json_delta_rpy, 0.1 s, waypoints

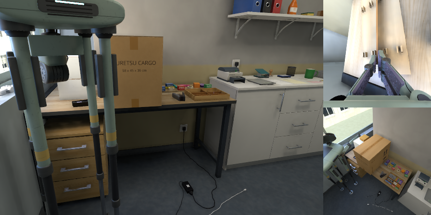R 997 -178 788, 28 -55 -79, -85 24 -47, 3. Base. Camera -917 170 1194, 76 -56 -33, -59 -81 2

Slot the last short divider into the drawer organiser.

{"arm": {"position": {"x": 0.0, "y": 0.5, "z": 0.4}, "rotation": {"roll": 0.3, "pitch": 0.5, "yaw": 0.8}, "grip": 0.00}, "base": {"forward": 0.2, "left": 0.3, "turn_left": 0.0}}
